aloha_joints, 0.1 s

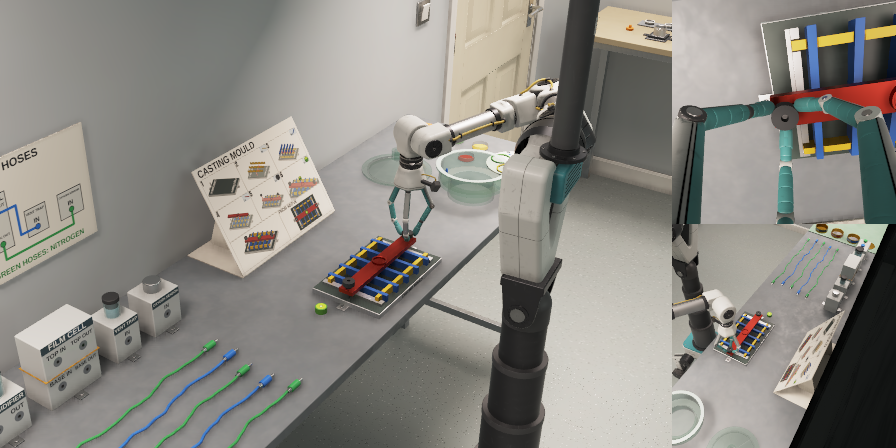R joints 55 72 -75 128 70 -82 10, 426 -329 63, 0 0 -100, 69 72 0, 26, tips 0 -18 198, 18 9 200, -16 12 199. Torso joints 504. Base. Camera -394 1571 1298, 41 -76 -51, -88 -48 0
[0.963, 1.256, -1.305, 2.231, 1.229, -1.439, 0.169, 0.15, 0.000, -0.018, 0.198, 0.018, 0.009, 0.200, -0.016, 0.012, 0.199, 0.504, 0.000, 0.000, 0.000]

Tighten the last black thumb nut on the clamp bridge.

[0.968, 1.257, -1.300, 2.235, 1.235, -1.447, 0.175, 0.16, 0.000, -0.019, 0.198, 0.019, 0.010, 0.199, -0.018, 0.012, 0.199, 0.504, 0.000, 0.000, 0.000]
